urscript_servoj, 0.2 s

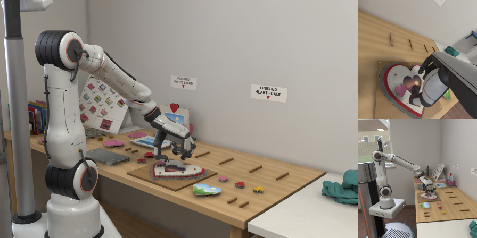R joints -39 -10 130 -59 52 68, 472 203 827, 2 -1 -100, 97 -25 2, 28, tips 23 32 155, 23 101 156, 9 62 105, -14 57 93, -30 55 84. Torso joints 313. Base. Camera -134 -1130 1310, 41 89 -21, 91 -42 1
servoj([-0.6751, -0.1800, 2.2774, -1.0279, 0.9087, 1.1923])
rq_move(203)
set_thumb([0.023, 0.032, 0.155])
set_index([0.023, 0.101, 0.156])
set_middle([0.009, 0.062, 0.105])
set_ring([-0.014, 0.057, 0.093])
set_little([-0.030, 0.055, 0.084])
set_torso([0.313])
set_base([0.000, 0.000, 0.0000])

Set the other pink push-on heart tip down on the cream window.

servoj([-0.5394, -0.1792, 2.2781, -0.9859, 0.7876, 1.1044])
set_base([0.000, 0.000, 0.0001])
